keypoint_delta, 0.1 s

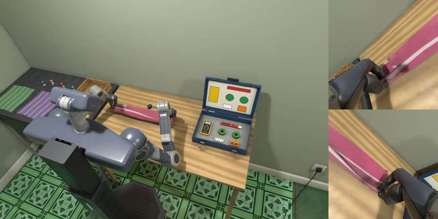R -91 1171 958, -5 98 -17, 29 18 94, 0, tips 15 35 124, 24 48 125, 7 48 125, -10 43 56, -22 42 51. L -487 1170 1118, -7 99 -15, -43 -17 -89, 0, tips 14 -37 125, 25 -47 125, 6 -50 125, -10 -43 56, -22 -42 51. Base. Camera 1250, -7 74 67, 99 10 0

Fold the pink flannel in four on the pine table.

R491527477494494482497499489t504529487i495485493m498486492r500500500l501499501 L491526477494495486494498486t505467485i494514493m499514492r500500500l500500500 B500500500
